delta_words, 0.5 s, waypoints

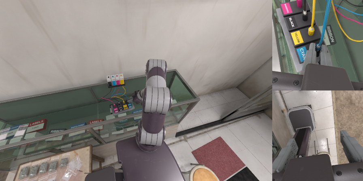R 407 509 -278, 0 100 0, 28 0 -96, 94. L -56 716 475, -69 71 13, 14 -5 99, 11. Base. Head 74 51. Camera 788, 0 78 63, 100 0 0

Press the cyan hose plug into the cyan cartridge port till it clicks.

R left 1 up 1 away 4 tipaway 0 L down 2 away 1 tipnear 1 tipright 1 close 11 B500500500
